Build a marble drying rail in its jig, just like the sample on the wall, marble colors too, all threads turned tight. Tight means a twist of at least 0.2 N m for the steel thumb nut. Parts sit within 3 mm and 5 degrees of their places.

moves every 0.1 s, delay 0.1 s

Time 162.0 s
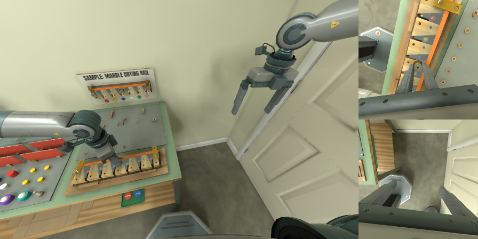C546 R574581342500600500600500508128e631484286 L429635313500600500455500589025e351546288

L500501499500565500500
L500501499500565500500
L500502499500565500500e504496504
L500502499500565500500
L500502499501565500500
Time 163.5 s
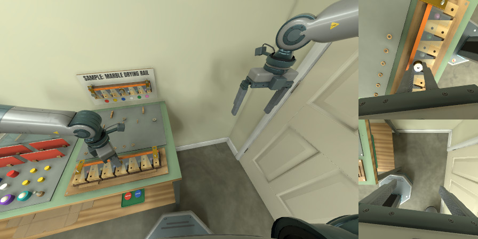C546 R574581342500600500600500508128e631484286 L429635313500600500551500414025e353538290

hold
hold
hold
L500500499500476500510
L500499499500453500508e500504500
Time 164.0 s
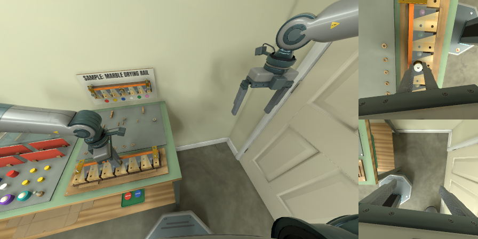C546 R574581342500600500600500508128e631484286 L429635313500600499548500413035e353538290

L500499499501438500500
L501498499501436500500e498503499
L500499499500435500500
L500499499500435500500
L500500499500435500500e498507499
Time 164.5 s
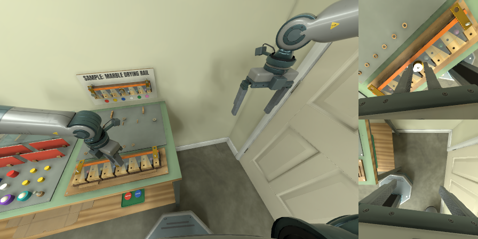C546 R574581342500600500600500508128e631484286 L429635313500600500599500484033e353541289

L501500499500435500500
L501499499500435500500e499505500
L500499499500435500500
L500499499500435500500e499505499
L500499499501435500500
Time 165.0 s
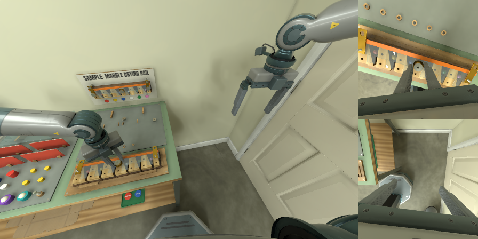C546 R574581342500600500600500508128e631484286 L430635313500600500556500583033e352544289

L500500499501435500500e498503499
L500500499500435500500
L500499499500435499500
L500499499500435500500e498504499
L500499499501435500500
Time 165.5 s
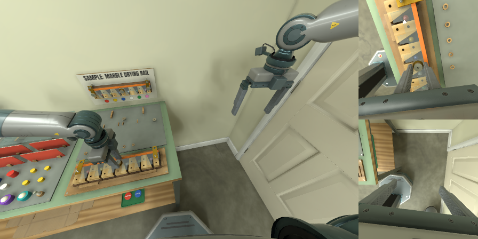C546 R574581342500600500600500508128e631484286 L429635313500600500467500594033e351546288

L501499499500435500500
L501500499500435500500e499506500
L500500499500435500500
L500500499500435500500e500504500
L500499499500435500500
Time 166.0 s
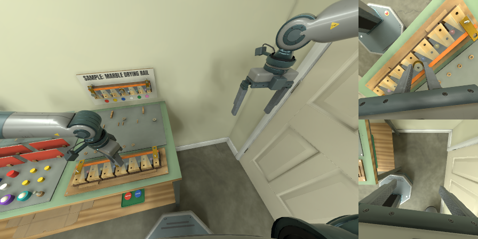C546 R574581342500600500600500508128e631484286 L430635313500600500402500520033e351549287

L500499499500435500500e500503500
L500499499500435500500
L500499499500435500500
L500499499500435501500e501506502
L500499499500435501500
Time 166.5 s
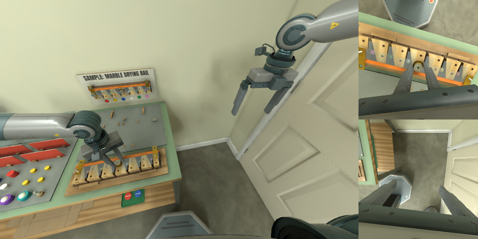C546 R574582342500600500600500508128e631484286 L429635313500600500433500426033e351551287

L500500499500439500500e501502501
L500500499500458500500
L500499499
hold
hold
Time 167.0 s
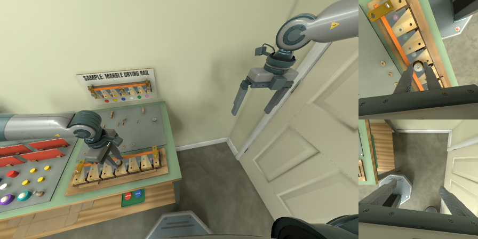C546 R574581342500600500600500508128e631484286 L429635313500600500495500400033e351552287

hold
L500499499500523500467
L500500499501546500500
L500500500501561500500e501497502
L500501499500564500500
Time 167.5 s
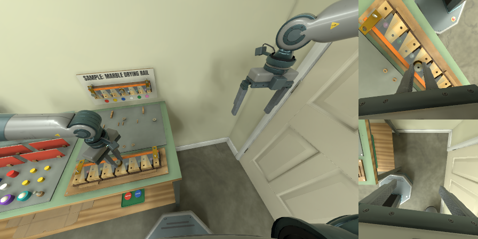C546 R574582342500600500600500508128e631484286 L429635313500600500451500413025e351551287

L500502500500565500500e503495503
L500502499500565500500
L500502499500565500500e500495501
L500502499500565500500
L500502499500565500500e501494502
